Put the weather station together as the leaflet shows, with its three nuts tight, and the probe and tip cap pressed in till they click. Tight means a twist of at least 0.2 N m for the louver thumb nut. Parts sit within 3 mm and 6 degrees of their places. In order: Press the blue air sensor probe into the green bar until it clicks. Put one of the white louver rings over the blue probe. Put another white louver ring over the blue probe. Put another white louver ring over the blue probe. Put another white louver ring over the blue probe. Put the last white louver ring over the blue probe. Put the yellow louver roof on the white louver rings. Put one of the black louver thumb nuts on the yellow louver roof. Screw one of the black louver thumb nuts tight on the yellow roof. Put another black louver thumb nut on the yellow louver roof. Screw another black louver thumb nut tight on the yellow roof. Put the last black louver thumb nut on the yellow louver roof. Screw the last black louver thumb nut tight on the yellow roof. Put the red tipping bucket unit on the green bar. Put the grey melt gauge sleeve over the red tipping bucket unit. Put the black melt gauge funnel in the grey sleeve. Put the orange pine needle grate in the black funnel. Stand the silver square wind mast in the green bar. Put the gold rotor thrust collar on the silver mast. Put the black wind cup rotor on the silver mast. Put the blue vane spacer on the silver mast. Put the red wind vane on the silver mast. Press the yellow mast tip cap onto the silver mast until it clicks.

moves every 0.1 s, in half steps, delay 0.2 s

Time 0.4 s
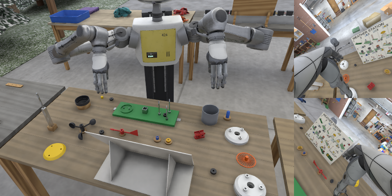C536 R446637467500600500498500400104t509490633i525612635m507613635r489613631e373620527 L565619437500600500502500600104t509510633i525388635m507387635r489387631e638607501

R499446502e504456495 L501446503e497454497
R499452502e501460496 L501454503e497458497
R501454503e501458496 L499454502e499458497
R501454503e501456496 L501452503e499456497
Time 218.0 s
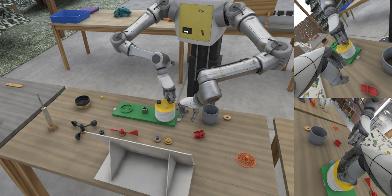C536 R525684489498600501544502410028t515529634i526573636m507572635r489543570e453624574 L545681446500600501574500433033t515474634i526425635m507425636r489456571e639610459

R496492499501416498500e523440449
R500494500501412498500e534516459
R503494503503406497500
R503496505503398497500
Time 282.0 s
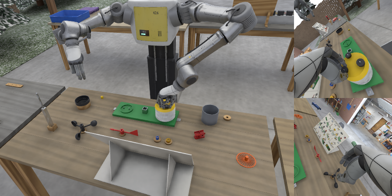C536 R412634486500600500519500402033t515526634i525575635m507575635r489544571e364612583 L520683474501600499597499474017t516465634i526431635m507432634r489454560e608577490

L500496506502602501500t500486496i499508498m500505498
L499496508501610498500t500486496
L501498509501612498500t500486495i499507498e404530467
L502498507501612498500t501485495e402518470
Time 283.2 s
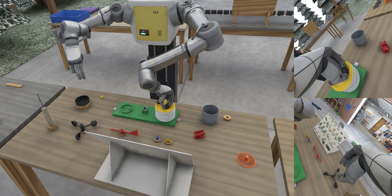C536 R412634486500600500519500402033t515526634i525575635m507575635r489544571e364611583 L520683474499600501415500447018t516467634i525432635m507434634r489454560e571590479

L504498501498476499500
L503500499498412499500t500500499i500499500m500498500e506510500
L503500499498390499500i500498500m500498500
L503498499500386500500t500501500i500497500m500497500
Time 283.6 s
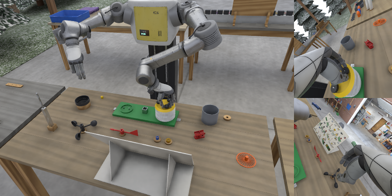C536 R413633486500600500519500402033t515526634i525575635m507575635r489544571e364611583 L520683475500600500406500465021t515470634i525431635m507433634r489454560e568590478

L504498499500386500500i500499500e547506505
L506498500499386502500
L504498501497386501500t500501500i500499500m500499500r500501503e570502512
L504500501499386502500i500499500e579496517
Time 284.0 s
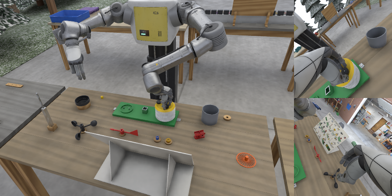C536 R413633486500600500519500402033t515526634i525575635m507575635r489544571e364611583 L520683475500600500461500408025t515471634i525429635m507430634r489454560e575591479

L504500499499386502500
L504498499499386502500e586484526
L504500501499386502500m500499501r500501504
L503498499499390502500t501496500i500502500m500501501r500502508e572464532
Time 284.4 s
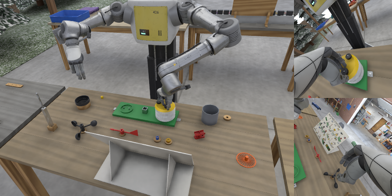C536 R413633486500600500519500402033t515526634i525575635m507575635r489544571e364611583 L520683475501600500541499409027t515472634i525428635m507429634r489455563e591589482

L504498499499398502500t501495500i500504500m500503501
L502498501497410501500t501495500m500504500e518430516
L499496502497432503500t499500500i500499500m500501500
L501496498497454503500t500496498i499502499m500503498r500500499e477442499
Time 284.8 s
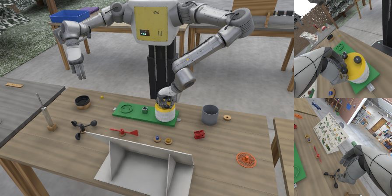C536 R413633486500600500519500402033t515526634i525575635m507575635r489544571e364611583 L520684474502600501593498463022t516468634i526431635m507430636r489457571e605582488

L501496504499468504500t501489497i499505499m500506498r500500497
L499498510501472504500t501486496i499508498m500506497e546542515
L501498511501472504500t501486496r500500497e566572523
L504498508499470502500t501485496m500504499r500500497e561576526
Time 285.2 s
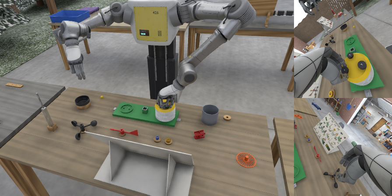C536 R412634486500600500519500402033t515526634i525575635m507575635r489544571e364611583 L520683474502600500600498494019t516467634i526431635m507433634r489457569e604571489

L502498507497470501500t501486496i499507498r500500497e545566523
Lt501487496m499506498r500499497
L498498506499506502500t501488497r500499497
L498498506501524503500t501487496m500506498r500499497
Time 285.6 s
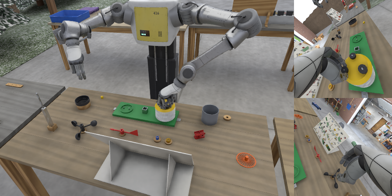C536 R413633486500600500519500402033t515526634i525575635m507575635r489544571e364612583 L520683474501600500599499515017t516465633i526431635m507432635r489456565e616585494

L498498508501530503500t501487496r500499497e443440473
L497498510502532501500t501487496e418420467
L500500500499528497500t501486496r500499499e429438473
L501498503497528497500t501486496r500499499e475498488
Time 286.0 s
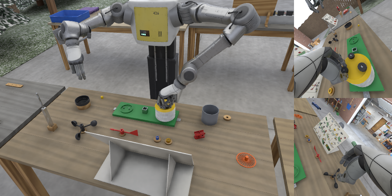C536 R413633486500600501519500402033t515526634i525575635m507575635r489544571e364612583 L520684474500600500600500499017t516466634i526432635m507433635r489455561e611578492

L500498506499534497500t500486496r500499499
L502498507502556501500t500487496
L502498507502576501500t500486496
L500498506502590501500t500486496m500505498e467564479
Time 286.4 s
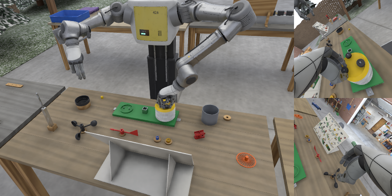C536 R412633486500600500519500402033t515526634i525575635m507575635r489544571e364611583 L520683474501600499597499476017t516466634i526431635m507433635r489454560e606575489

L500498506503602499500t500487496
L500498506503610499500t500487496e419540463
R501498504 L502498507501612498500t500486496
L502498507499612497500t500486495m500504498e404518471
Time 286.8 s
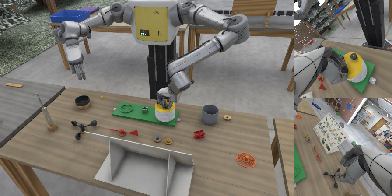C536 R413634486500600501519500402033t515526634i525575635m507575635r489544571e364611583 L520683474499600500560500420017t516466634i526432635m507433635r489454560e601588486

L504498506499612497500t500485495
L505498504499612497500t501484495i499505498m500503499e411508482
L505498504499614497500t501484495
L505496504497614497500t500484496e423488490
